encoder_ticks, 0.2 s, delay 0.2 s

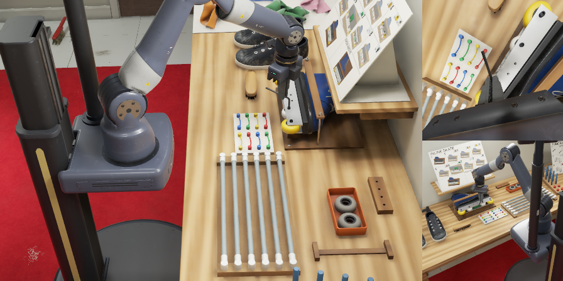R joints -22 43 79 3 59 -116, 513 198 123, -3 4 -100, 69 73 1, 4. Torso joints 464. Base. Camera 326 -1271 1144, -2 78 -63, 100 0 -4
1794,2538,2944,2087,2719,727,4,464,0,0,2048

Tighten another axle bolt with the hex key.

1793,2544,2936,2092,2709,930,0,464,0,0,2048
